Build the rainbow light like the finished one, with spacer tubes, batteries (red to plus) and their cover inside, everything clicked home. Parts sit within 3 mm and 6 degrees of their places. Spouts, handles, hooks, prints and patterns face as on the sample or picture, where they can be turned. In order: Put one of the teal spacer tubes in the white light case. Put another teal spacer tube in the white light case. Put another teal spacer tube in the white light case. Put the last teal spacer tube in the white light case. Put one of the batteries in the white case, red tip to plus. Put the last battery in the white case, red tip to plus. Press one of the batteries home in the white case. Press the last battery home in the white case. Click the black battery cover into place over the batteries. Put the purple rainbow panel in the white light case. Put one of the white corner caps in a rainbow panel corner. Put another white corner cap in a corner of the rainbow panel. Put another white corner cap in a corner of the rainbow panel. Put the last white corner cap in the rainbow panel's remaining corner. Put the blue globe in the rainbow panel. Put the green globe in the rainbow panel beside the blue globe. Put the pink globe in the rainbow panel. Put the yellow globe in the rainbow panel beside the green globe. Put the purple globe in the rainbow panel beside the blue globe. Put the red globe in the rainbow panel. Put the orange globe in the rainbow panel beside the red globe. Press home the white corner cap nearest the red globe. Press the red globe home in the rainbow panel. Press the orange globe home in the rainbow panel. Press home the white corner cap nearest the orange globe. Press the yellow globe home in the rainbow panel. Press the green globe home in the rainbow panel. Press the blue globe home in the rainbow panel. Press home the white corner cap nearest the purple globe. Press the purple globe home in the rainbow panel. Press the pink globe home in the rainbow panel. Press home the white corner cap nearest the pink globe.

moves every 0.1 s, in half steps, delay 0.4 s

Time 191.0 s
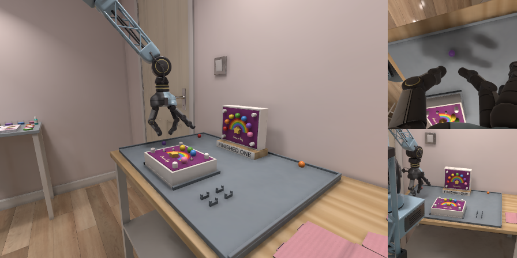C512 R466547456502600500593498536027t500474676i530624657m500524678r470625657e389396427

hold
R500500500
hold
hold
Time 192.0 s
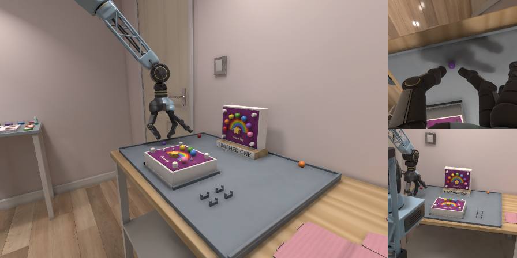C512 R463553461502600501593498536027t500474676i530624657m500524678r470625657e388401430

R500520498
R500510500
hold
hold
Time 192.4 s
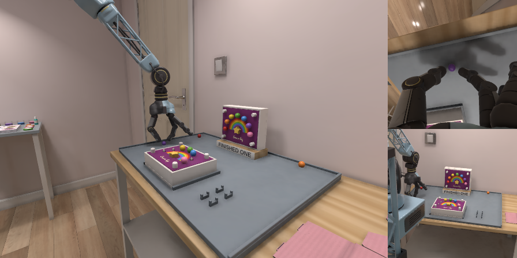C512 R463557461502600501593498536027t500474676i530624657m500524678r470625657e389404431

Rt500505500m500496500
Rt500506500m500494500
R500502500t500506500
Rt500506500m500494500
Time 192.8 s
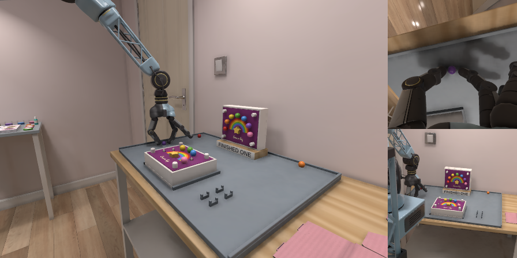C512 R463560461502600500593498536027t500474676i530624657m500524678r470625657e390406431

Rt500506500m500494500
Rt500502499m500498499
Rt500504498i500497503m500495497r500497503
Ri500496504r500495505
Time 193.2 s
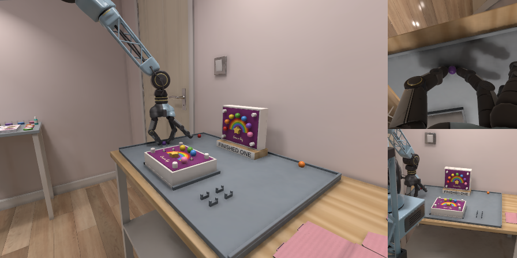C512 R463560461501600501593499536017t500479676i530624657m500519679r470625657e390406431

R500498500t500505498i500494505m500493498r500494505
R500490500t500505499i500492506r500495504
R501476496500502500500i500492506
R504460489500504500500i500493505m500494498r500501499
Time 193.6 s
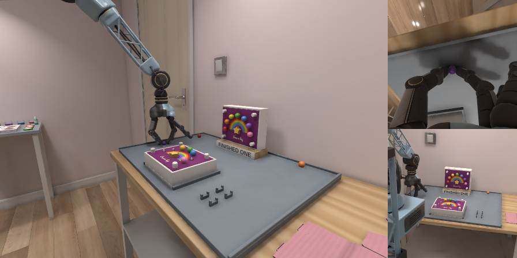C512 R463560461501600501593498536015t500480676i530622659m500518678r470623659e391406431

R515450470500508500500e493464484
R524448444500512500500e501458478
R535450422500518500500e513456468
R544456401500524500500e523458462
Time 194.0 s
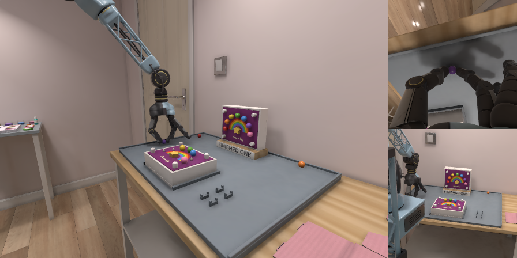C512 R464557461502600501593498536014t500480676i530614665m500518678r470614666e390404431

R550462392500526500500e529466461
R550468390500526500500
R551474388498526500500
R549480386498528502500
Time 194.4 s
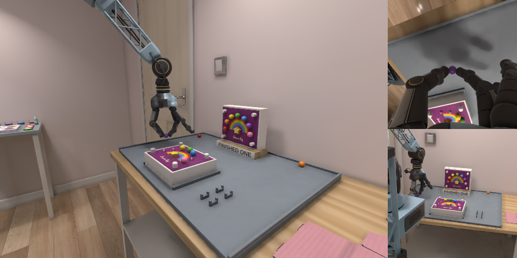C512 R470546446502600501597498524014t500480676i530611667m500518678r470613667e392394424

R550484384500528502500e541488462
R552488384500528500500e545494463
R551492388500526500500e545498465
R548496390498526500500
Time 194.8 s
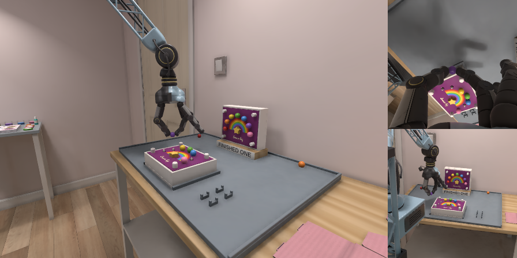C512 R479540426502600500600498508014t500480676i530611667m500518678r470613667e397389418

R545504397498524500500
R540510410498522500500
R529516431500518500500
R521522451500512500500
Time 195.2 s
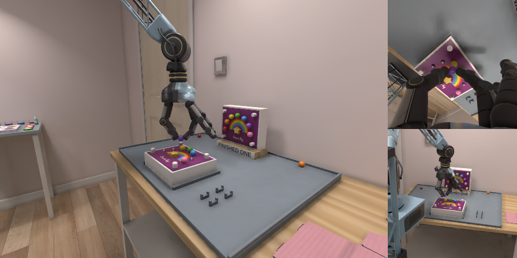C512 R491538400502600500599498486014t500480676i530611667m500518678r470613667e409388408

R512522472500506500500
R507516487
R500508498e501508506
R498504500
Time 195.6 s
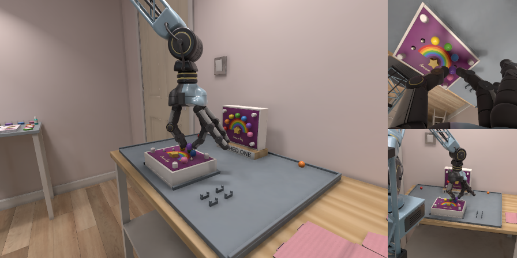C512 R497541385501600500596499473014t500480676i530611667m500518678r470613667e417390402

hold
hold
hold
hold
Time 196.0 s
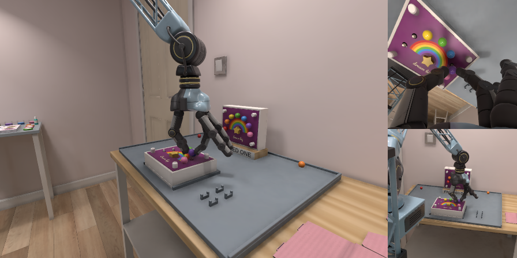C512 R498544384501600500596499472014t500480676i530611667m500518678r470613667e419392402

R500504500
R500508502
R500514502
R500514502
R500512500
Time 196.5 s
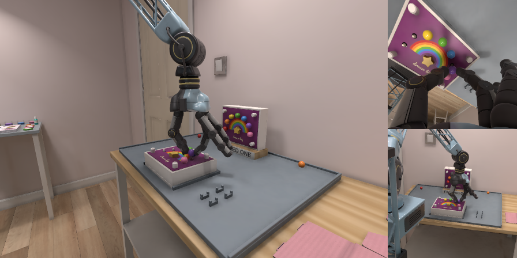C512 R498544384501600500596498472014t500480676i530611667m500518678r470613667e419392402

R502508500
R500506498
hold
R500502500
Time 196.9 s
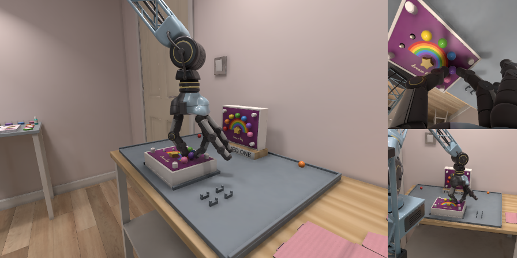C512 R498547384501600499596499472014t500480676i530611667m500518678r470613667e420394402

hold
hold
hold
Rt500502499m500497499r500502499
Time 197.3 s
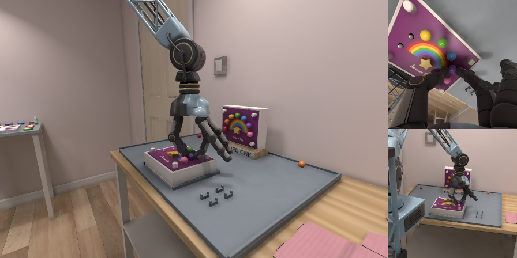C512 R498547384501600500596498472013t500481676i530611667m500517678r470613667e420394402

Rt500499500m500500501r500501500
Rm500501500
Rt500499500
Rt500499500m500501499
Rt500498500
Rt500494500i500501499m500505500
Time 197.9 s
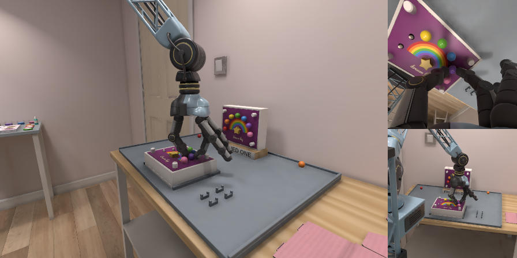C512 R498547384501600500596499472015t500480676i530611667m500519679r470614666e420394402

Rt500494500i500507495m500506500r500506495
Ri500510493m500504500r500507495
Rt500498499i500510493r500509492
R500496500i500506495r500509493
R500488500i500503497
